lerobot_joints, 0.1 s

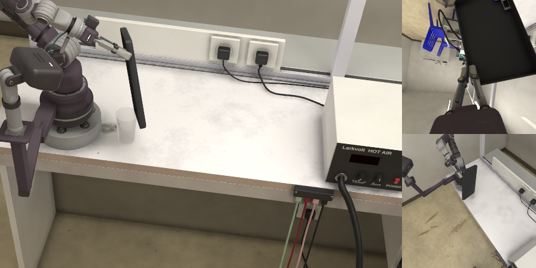R joints 16 -60 -35 139 -22 50 127, 159 -64 1074, 86 8 -50, -28 89 -35, 2. Camera 391 -1244 1962, -2 73 -68, 99 10 7
{"j1.pos": 15.7, "j2.pos": -59.8, "j3.pos": -34.5, "j4.pos": 139.4, "j5.pos": -22.0, "j6.pos": 49.9, "j7.pos": 127.0, "grip.pos": 2}

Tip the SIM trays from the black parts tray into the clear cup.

{"j1.pos": 15.9, "j2.pos": -60.7, "j3.pos": -35.3, "j4.pos": 139.7, "j5.pos": -22.1, "j6.pos": 50.2, "j7.pos": 126.4, "grip.pos": 0}
